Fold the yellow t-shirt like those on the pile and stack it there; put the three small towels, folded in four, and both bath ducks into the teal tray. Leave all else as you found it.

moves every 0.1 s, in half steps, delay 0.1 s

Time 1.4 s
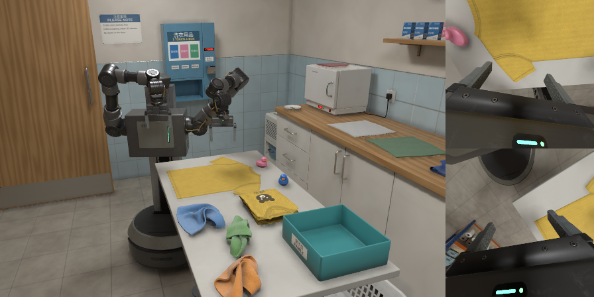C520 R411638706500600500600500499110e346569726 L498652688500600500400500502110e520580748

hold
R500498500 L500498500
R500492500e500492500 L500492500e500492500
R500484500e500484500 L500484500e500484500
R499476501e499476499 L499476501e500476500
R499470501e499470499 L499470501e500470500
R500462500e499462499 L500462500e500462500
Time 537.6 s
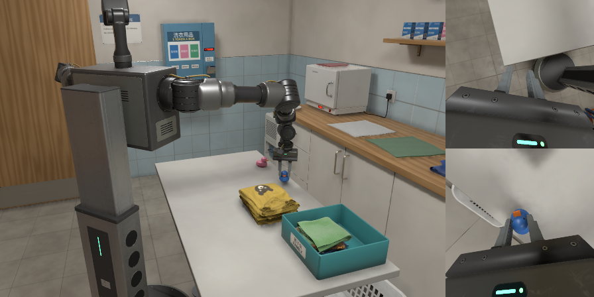C520 R570676626500600500402500520030e558571577 L396646689547588497487504401029e306561688

R501448493500498500500
R504444484500496500500
R507440473499496499500
R509434459500496497500
R513434446500494497500
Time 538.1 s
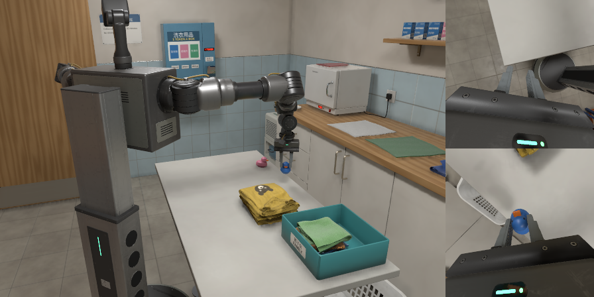C520 R570662622501600500402501518030e560562571 L396646689547588497487504401029e305562688

R516438435500492497500
R519452432500492497500
R519466432501492499500
R522478432500492500500e505486432
R523482430499492499500
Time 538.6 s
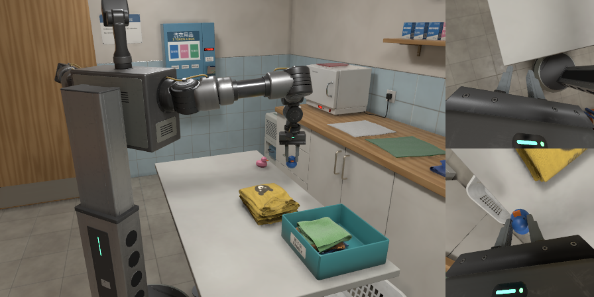C520 R574650607503600502401503511030e563555553 L396646689548588497487504401029e305562688

R523482428499492499500
R524484423500490497500
R524486418500490497500
R526488416499490499500
R527488415500492500500
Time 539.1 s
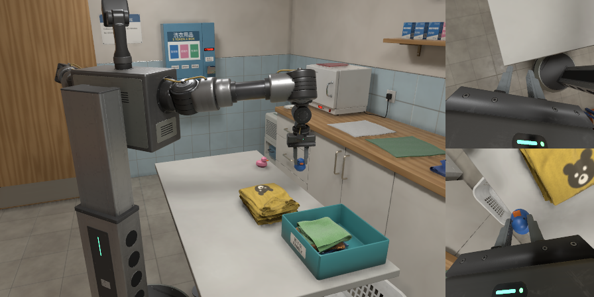C520 R580646588505600502400505504030e563555535 L396646689548588497487504401029e305562688

R528490416500492500500
R528492413500492497500
R528492413500490497500
R527494412499490499500
R527496418499492499500
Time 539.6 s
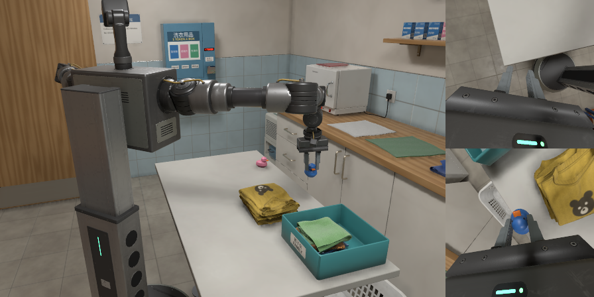C520 R587644567505600503400506496030e559561515 L396646689548588497487504401029e305562688

R523498430499494499500
R518498447499494499500
R515498456499494499500e488508472
R515498453499494499500
R520500439499494499500
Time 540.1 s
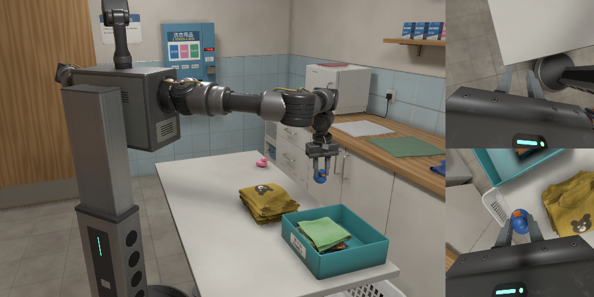C520 R592644553506600502401506490030e554566503 L396646689547588497487504401029e305561688

R524502423499494499500
R527502418500492500500
R529502419500492500500
R529504419499492499500
R529504419499492499500e483482469
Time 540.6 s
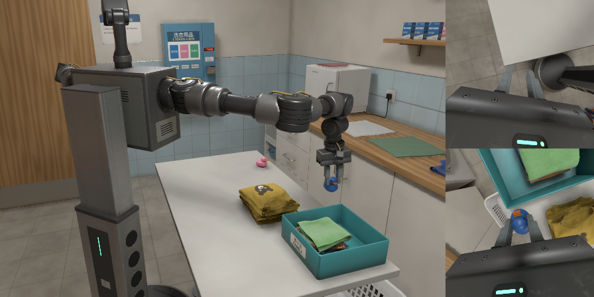C520 R598644534506600502401506484030e550567495 L396646689547588497487504401029e306561688

R529504419499492499500e485458475
R527504415499490499500
R528504416499490499500
R526506419499492499500
R526508425499494499500
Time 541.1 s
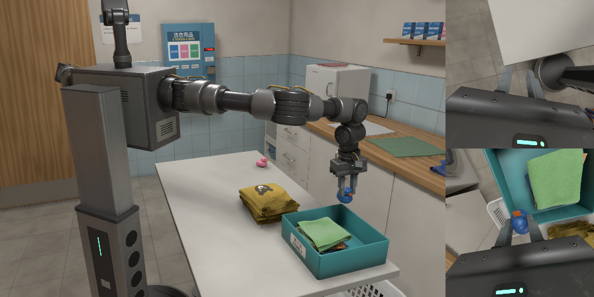C520 R604645515506600502403507476030e546562490 L396646689548588497487504401029e306561688

R524508429499494499500
R520512436500494500500e503480508
R516514443
R515518450499496499500
R515518459
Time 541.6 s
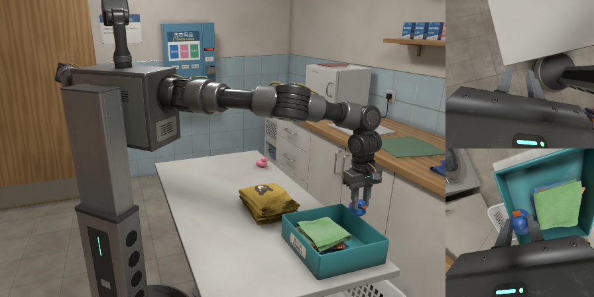C520 R609648499506600502404507472030e547559491 L396646689548588497487504401029e306561688

R511518463
R509516470500498500500
R508512477
R505508483499498501500
hold
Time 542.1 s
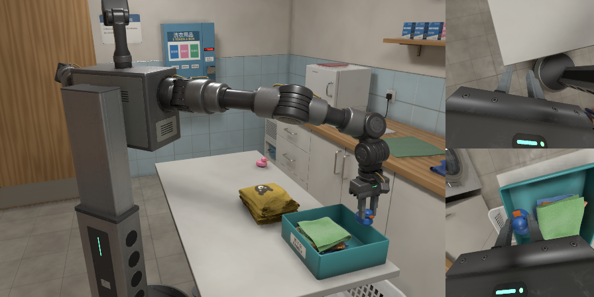C520 R612652491507600502405507470030e549561493 L396646689547588497487504401029e305561688

hold
hold
R499504499
R500508500
R501514499
R503518500
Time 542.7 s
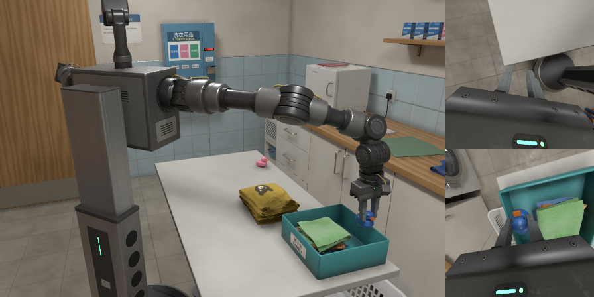C520 R612653490506600502405507470030e549562494 L396646689547588497487504401029e306561688

R501524499
R501528501
R501532501
R501536501
R501536499
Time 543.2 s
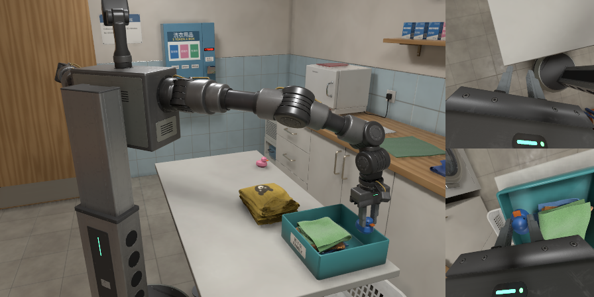C520 R612659490506600502405506470030e551564497 L396646689547588497487504401029e306561688

R501536499
R501536499
R500536500499500501500
R501536501
R500536500
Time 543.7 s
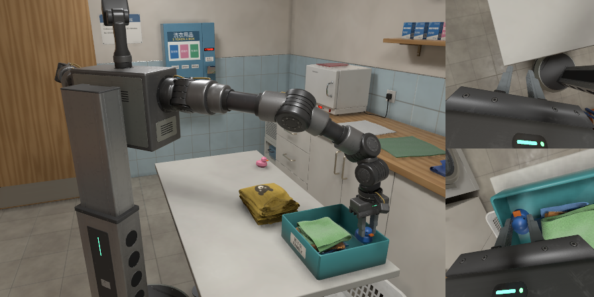C520 R613668490506600502405506470030e553567500 L396646689547588497487504401029e306561688

R501534499
R500532500
R500526500
R500522500
R499516499
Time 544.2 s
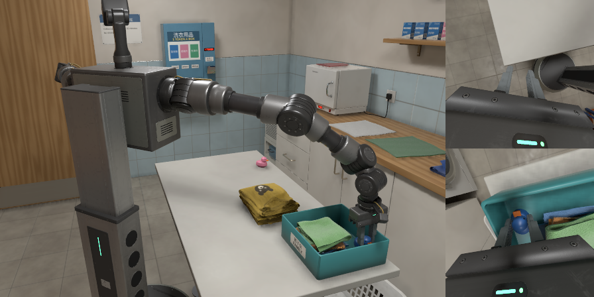C520 R613676490505600501405505470030e554572505 L396646689547588497487504401029e305561688

R499512501
R500506500
hold
hold
hold
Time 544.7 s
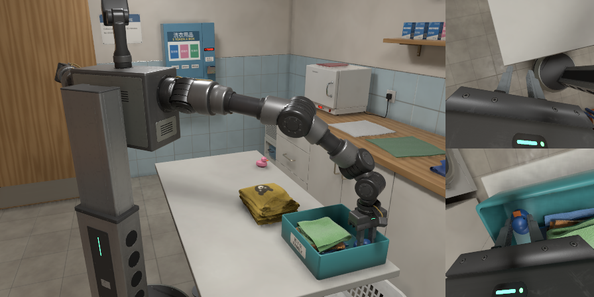C520 R613679490506600501405506470030e555573506 L396646689548588497487504401029e306561688

R500502500501500501510
R500502500501500501508
hold
hold
R499496499
R499488499
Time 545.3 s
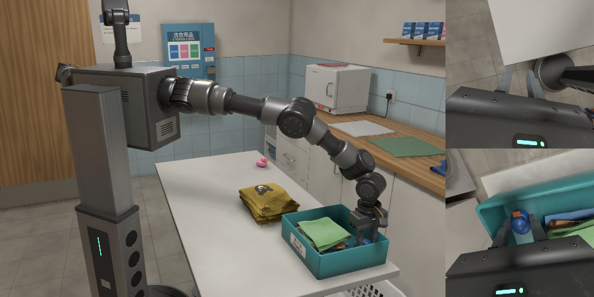C520 R613679490505600502405505470038e555574506 L396646689547588497487504401029e306561688

R500478500
R500466500
R497458500499500499500
R496452499
R496450501
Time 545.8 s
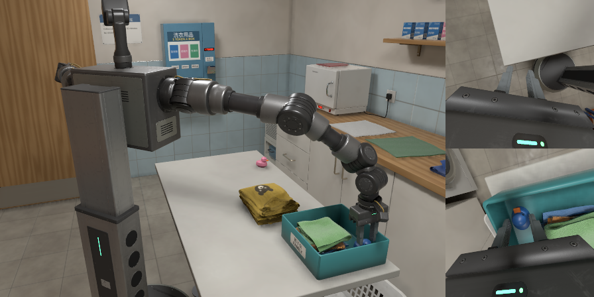C520 R613673490505600502405506470038e554570503 L396646689547588497487504401029e306561688

R496450501501500499500
R497452503
R497454503
R499460504
R497470503
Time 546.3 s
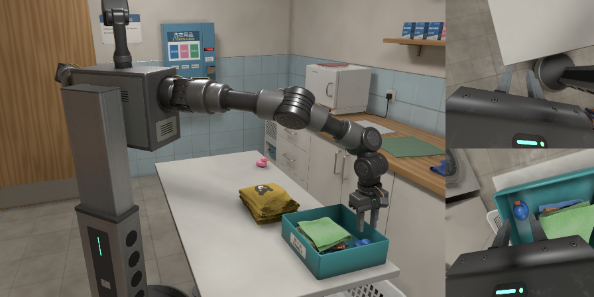C520 R612662490507600502405507470038e551564496 L396646689547588497487504401029e306561688

R497482503
hold
hold
hold
R497494506
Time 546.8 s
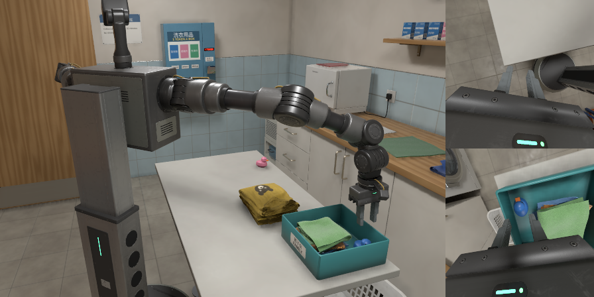C520 R612657491506600502405507470038e550562495 L396646689547588497487504401029e306561688

R495486514
R492476523500498500500
R488472530
R485468538500496500500
R482466547500496500503
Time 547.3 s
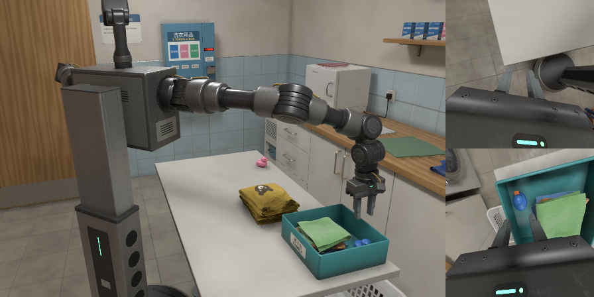C520 R610653496506600502405507469038e548560493 L396646689547588497487504401029e306561688

R480468555500496500500
R477474564500494500500
R473480574500492500500
R469484584500490500500
R466486592500490500500
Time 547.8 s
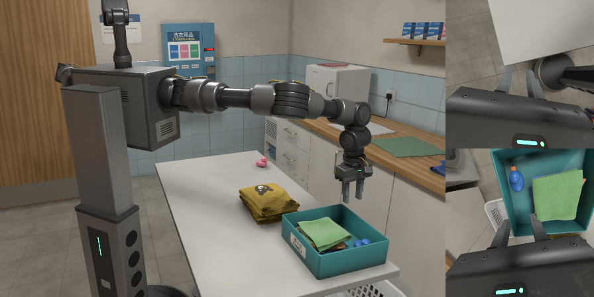C520 R605646511507600502407507464041e546557489 L396646689547588497487504401029e306561688

R465488597500490500504
R463490601500488500500
R465492602500488500500
R465496602500488503500
R465498600500490503500
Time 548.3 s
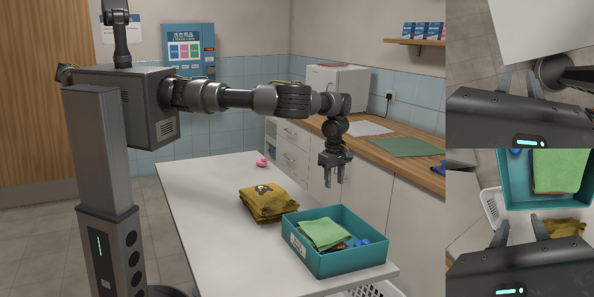C520 R596644534507600502411508456045e548558493 L396646689547588497487504401029e306561688

R465500600500490500500
R466500598501490499503
R465502600503488500500
R465502600503488500500
R465502600500490500500
